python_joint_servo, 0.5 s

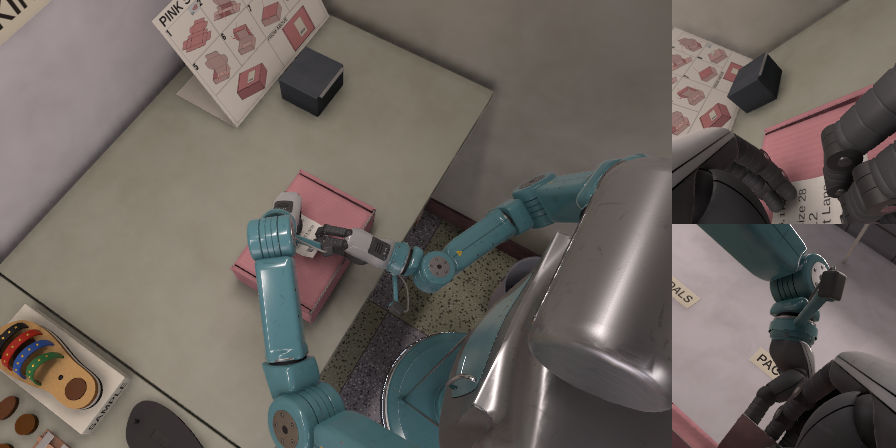R joints 22 24 -64 114 -73 -55 87, 481 -24 918, 86 18 -48, 46 10 88, 3, tips 15 36 124, 21 55 125, 4 53 125. L joints 61 7 -48 81 48 -77 -6, 548 -25 901, -2 2 -100, -55 84 3, 39, tips 15 -19 125, 21 -73 126, 4 -74 125. Torso joints 286. Base. Camera 266 246 1818, 22 -32 -92, -85 -53 -1
right.servo_j([0.385, 0.415, -1.124, 1.984, -1.267, -0.964, 1.518])
right.gripper.move(0.003)
right.move_thumb(0.015, 0.036, 0.124)
right.move_index(0.021, 0.055, 0.125)
right.move_middle(0.004, 0.053, 0.125)
left.servo_j([1.057, 0.127, -0.845, 1.420, 0.834, -1.340, -0.105])
left.gripper.move(0.039)
left.move_thumb(0.015, -0.019, 0.125)
left.move_index(0.021, -0.073, 0.126)
left.move_middle(0.004, -0.074, 0.125)
torso.move(0.286)
base.move(0.000, 0.000, 0.000)

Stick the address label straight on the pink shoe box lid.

right.servo_j([0.387, 0.415, -1.121, 1.988, -1.261, -0.962, 1.513])
right.gripper.move(0.020)
right.move_thumb(0.015, 0.027, 0.124)
right.move_index(0.021, 0.062, 0.125)
right.move_middle(0.004, 0.062, 0.125)
left.servo_j([1.040, 0.130, -0.849, 1.414, 0.827, -1.317, -0.115])
left.move_thumb(0.015, -0.020, 0.124)
left.move_index(0.021, -0.073, 0.125)
